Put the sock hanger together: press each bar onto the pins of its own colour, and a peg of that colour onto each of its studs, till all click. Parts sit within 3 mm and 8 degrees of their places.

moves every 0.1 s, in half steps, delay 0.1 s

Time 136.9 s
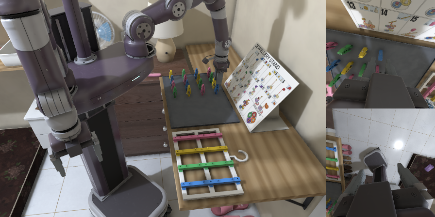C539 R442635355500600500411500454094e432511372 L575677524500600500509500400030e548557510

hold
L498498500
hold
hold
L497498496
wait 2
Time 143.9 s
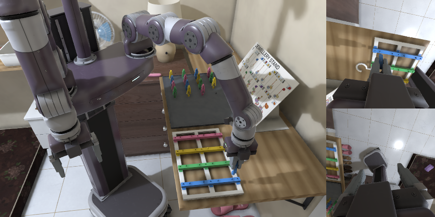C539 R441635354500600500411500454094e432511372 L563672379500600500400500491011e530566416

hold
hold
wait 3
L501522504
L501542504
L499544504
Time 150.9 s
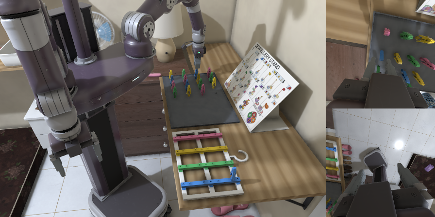C539 R442635355500600500411500454094e432511372 L551677568500600500509500400030e526563536

hold
hold
Re508496486 L499510496500502500500
L499524494500504500500
L499536494
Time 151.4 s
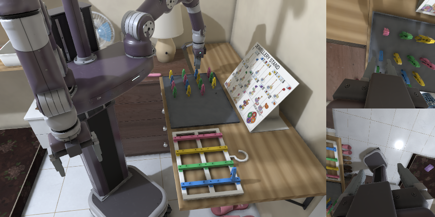C539 R441635355500600500411500454094e433510370 L551679567500600500507500400030e527565536

L497538496500502500500
L498530498
L498520498
hold
hold
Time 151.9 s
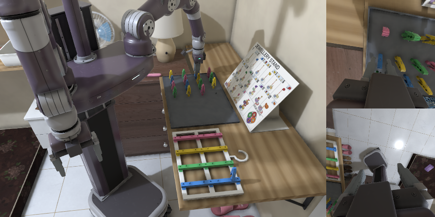C539 R442635355500600500411500454094e433510371 L551687567500600500507500400030e528571537

hold
hold
hold
L500498500500500500470
hold
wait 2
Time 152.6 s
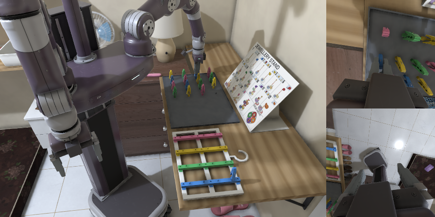C539 R442635355500600500411500454094e433510371 L551687567500600500507500400011e528571537

hold
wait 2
L498480498
L498460498
L499436494
L498422488
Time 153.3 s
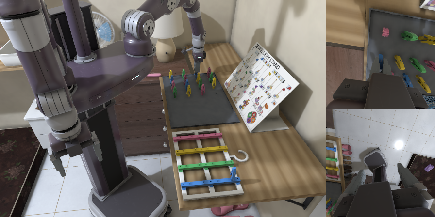C539 R442635355500600500411500454094e433510370 L551682567500600500507500400011e527564536

L498412468500504500500
L500414445500510500500
L500436416498516500500
L498464396498520502500
L499490388498522502500
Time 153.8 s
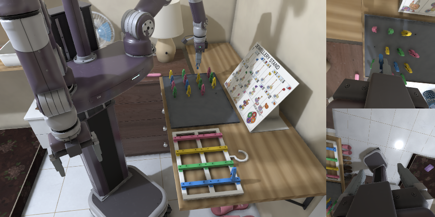C539 R441635355500600500411500454094e433510370 L551663556501600501500501400011e527547529

L500500386498524500500
L498506382498528500500
L498506384498528500500
L498506384498528500500
L498506382498530498500
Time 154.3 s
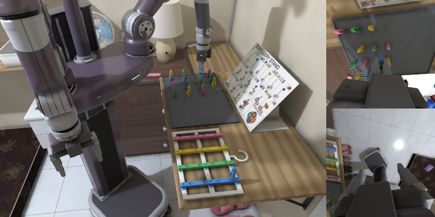C539 R442635355500600500411500454094e433510371 L551663524500600501476501403011e535540510

L498506382498532498500
L498506382498532500500
L498506382500534500500
Re500500498 L498504384500534500500e510504406
Re502500498 L498504384500534500500e495506401
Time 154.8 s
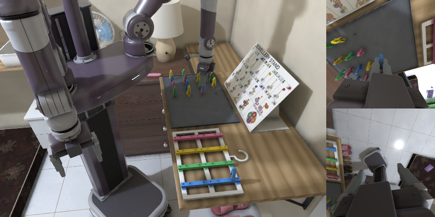C539 R442635355500600500411500454094e433510371 L551665495500600500450500414011e541539489

Re502500498 L498504384500534500500e483508399
Re500500498 L498504382500534500500e479510402
L498504384500534500500
L498504382500534500500
L498506384498534500500
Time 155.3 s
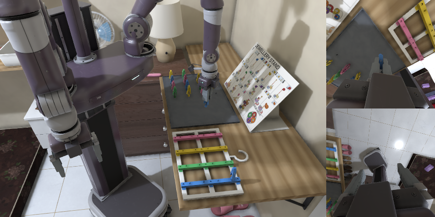C539 R442635355500600500411500454094e433510370 L551667465500600501426501432011e537542464

L498506382498534500500
L498506382498534500500
L496506383498532500500
L496506383498530500500
L496506385498530500500
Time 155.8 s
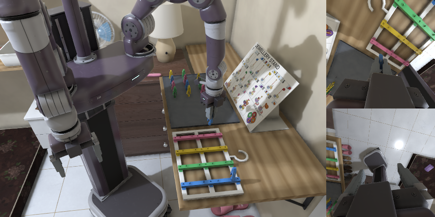C539 R442635355500600500411500454094e433510370 L551669436500600501410500456011e533545443

L496506385498530500500
L498506384498528500500
L498504384498526500500
L498506384498524500500
L496506387498522500500
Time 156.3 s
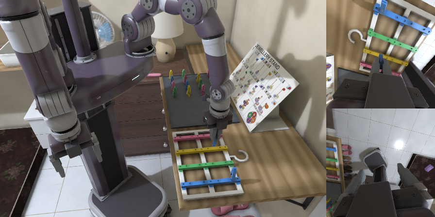C539 R442635354500600500411500454094e433510370 L551670406500600501402500479011e527553426

L497506389498518500500
L497504393498516498500
L498504417
L497502444
L498500470
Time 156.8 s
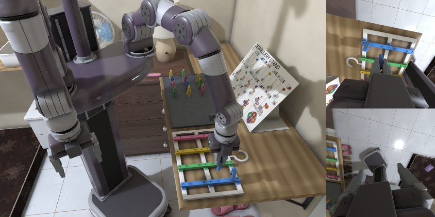C539 R441635354500600500411500454094e433510370 L550672381500600501400500491011e522563416

hold
hold
hold
hold
hold
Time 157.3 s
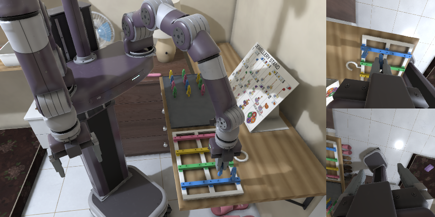C539 R441635354500600500411500454094e433510370 L550672378500600500400500491011e522563415

hold
hold
hold
L499498504
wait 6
L499522504
L499542504
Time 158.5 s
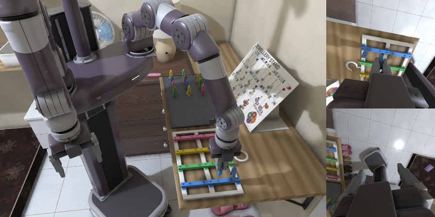C539 R441635354500600500411500454094e433510370 L550672378500600500400500491011e522563415

L499542504
L498528502
L498522502
L499520504
L499522504
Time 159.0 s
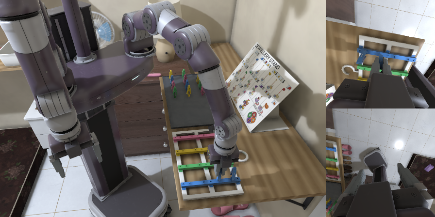C539 R441635354500600500411500454094e433510370 L550681378500600500400500491011e523571414

L499526504
L499524504
hold
L499508504
L499502504
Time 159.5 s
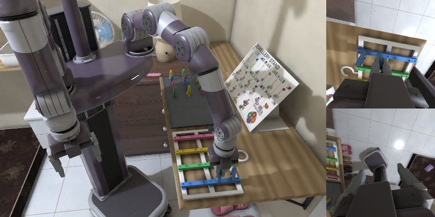C539 R441635355500600500411500454094e433510370 L550682378500600500400500491011e523572414

L499500504
hold
hold
L499500504500500500519
hold
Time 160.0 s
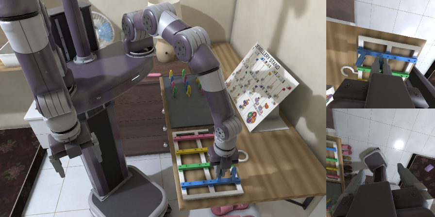C539 R441635354500600500411500454094e433510370 L550682378500600500400500491016e523572414

hold
hold
L498496502
hold
L499496504
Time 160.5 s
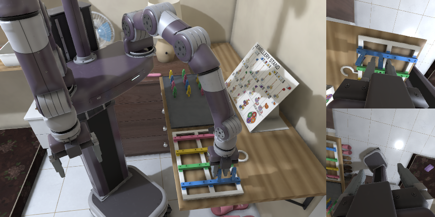C539 R441635354500600500411500454094e433510370 L550682379500600500400500491030e523572414

L497486517
L497474535500498500500
L493472567500490500500
L490480594500482500500
L489486610500476500500
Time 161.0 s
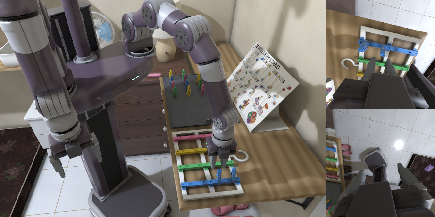C539 R441635354500600500411500454094e433510370 L549678388500600500401500487030e524565417

L490490616500474502500
L488494616500470502500
L488496616502468500500
L487498612502466500500
L487496612502464502500
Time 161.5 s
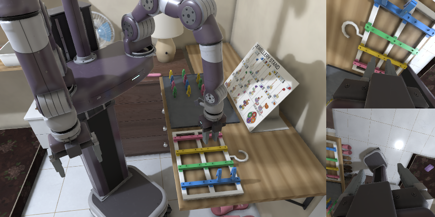C539 R442635355500600500411500454094e433510370 L546676417500600499407500462030e528554430

L488496614502462502500
L490496614500462500500
Re502500500 L490498614500462500500e515492579
Re502502500 L489498612500462500500e520494580
L487496612500462500500e526494583
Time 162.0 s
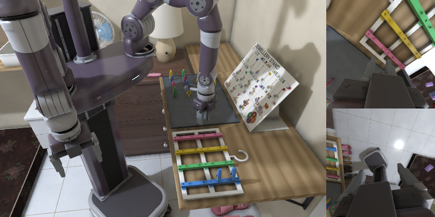C539 R442635355500600500411500454094e433510370 L543676446500600500425500434030e534550447

Re500502502 L487496611500462500500e529494586
L490496608502462500500
L489498610502460502500
L489496612502460500500
L487496612502462500500
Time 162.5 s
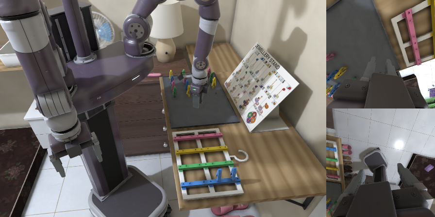C539 R442635355500600500411500454094e433510370 L540675477500600499455499411030e540548477

L486496615502462500500
L486498615502462500500
L488498614502464500500
L490496614502466502500
L490498614502468502500e471500593
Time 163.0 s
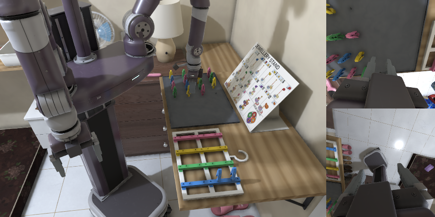C539 R442635355500600500411500454094e433510370 L537674503500600499483499402030e535548499

Re502500500 L488500614502470500500e477502594
L486504607502474500500
Re501502504 L487508600500478500500e464514566
L491510579502484500500
L492514553502490500500
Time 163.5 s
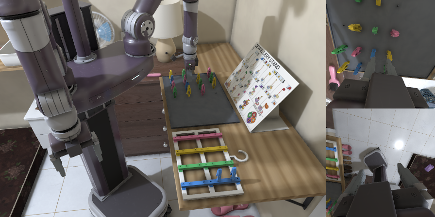C539 R442635355500600500411500454094e433510370 L534675532500600499507499400030e526550523

L495510527
hold
L500498502
hold
hold
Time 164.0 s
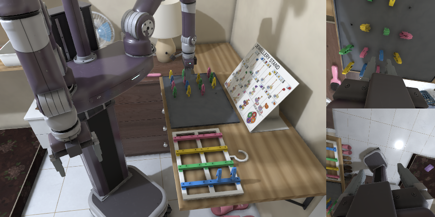C539 R442635355500600500411500454094e433510370 L533677536500600500509500400030e525551525

hold
hold
L497498496
hold
hold
hold
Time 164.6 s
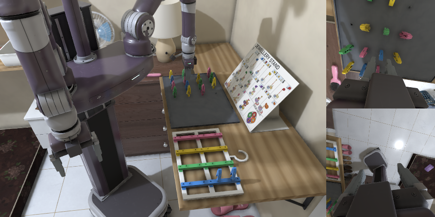C539 R442635355500600500411500454094e433510370 L533677535500600500509500400030e525551525

L500522498500496500500
L499542496500492500500
L497548496500492500500
L498536498
L500520500
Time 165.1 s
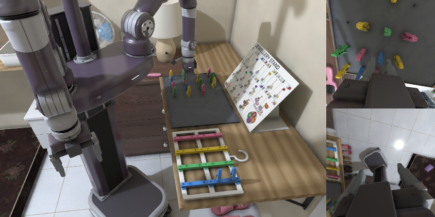C539 R442635355500600500411500454094e433510370 L533684535499600500513500401030e526558526

hold
L498498498
hold
L498498498
hold
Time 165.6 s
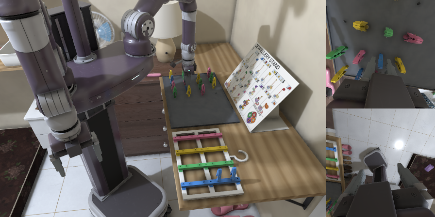C539 R442635355500600500411500454094e433510370 L533687535500600500513500401030e527561527

hold
L500498500500500500470
hold
L498498498
hold
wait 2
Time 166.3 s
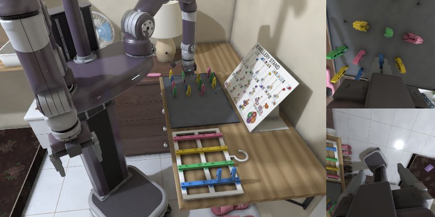C539 R442635355500600500411500454094e433510370 L533687535500600500513500401011e527561527

L498480498
L498460498
L499438496
L500424488
L500414469500506500500
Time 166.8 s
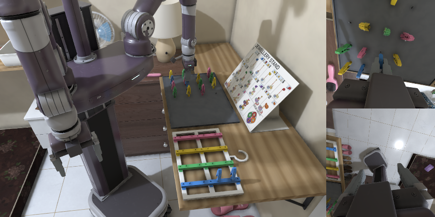C539 R442635355500600500411500454094e433510370 L533675534500600500513500401011e525550524

L500414447500512500500
L501436420500520500500
Re500500502 L501468398498524500500e525462440
Re500502502 L501492388498530500500e547484440
L500504386498532500500e554496432
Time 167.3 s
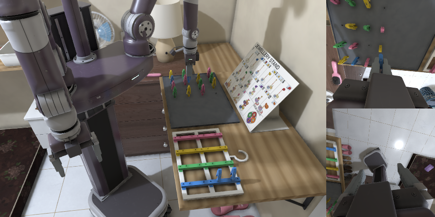C539 R441635355500600500411500454094e433510370 L534662514500600500495500400011e527536509

L500508386500534500500e552506421
Re498500502 L500508386500536500500e546508410
L498508386498536500500
L498508386498538500500
L499506390498540498500
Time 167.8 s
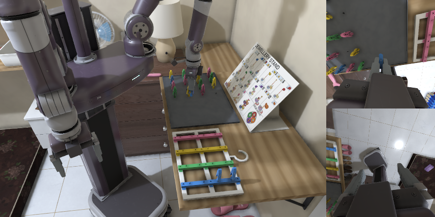C539 R442635355500600500411500454094e433510371 L535664485499600502465501406011e538537484

L499508392496540499500
L502508396496538501500
L500506396498538500500
L500506396498538500500
L500506396498538498500
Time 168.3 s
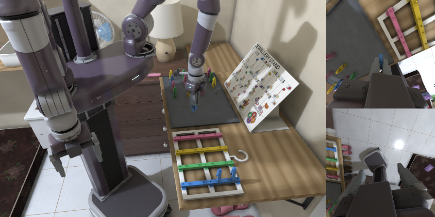C539 R442635355500600500411500454094e433510371 L535666460500600501438501422011e538539461

L500508396498538500500
L500508396498540500500
L502506394498540500500
L501506392498538500500
L503506389498536500500
